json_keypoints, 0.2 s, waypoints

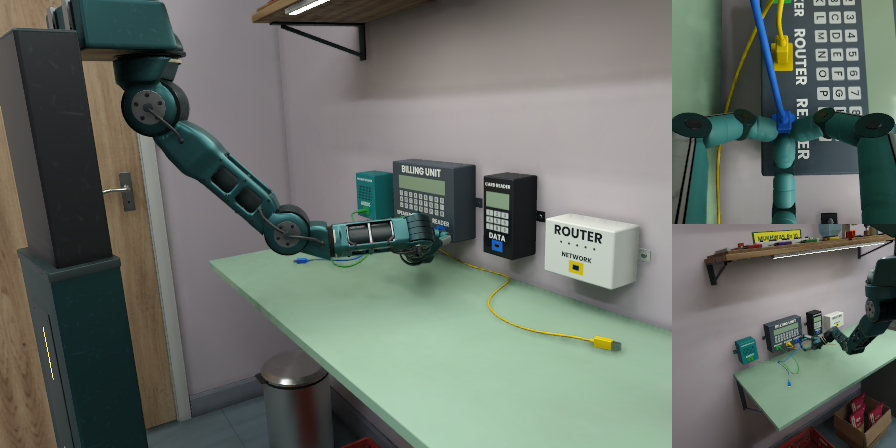R 671 -185 97, 93 36 1, 17 -48 86, 6, tips 0 -15 137, 13 8 137, -3 2 133. Base. Camera -344 -996 420, 64 74 -22, 75 -66 -6
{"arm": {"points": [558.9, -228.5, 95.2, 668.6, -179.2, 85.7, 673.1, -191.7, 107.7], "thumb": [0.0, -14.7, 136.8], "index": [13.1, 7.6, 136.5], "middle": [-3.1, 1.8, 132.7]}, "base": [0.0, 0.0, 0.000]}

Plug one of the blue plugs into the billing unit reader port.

{"arm": {"points": [562.8, -229.4, 94.9, 673.0, -181.4, 87.6, 676.6, -191.0, 104.8], "thumb": [0.0, -7.2, 131.3], "index": [6.1, 0.6, 130.5], "middle": [-3.2, 1.8, 131.8]}}
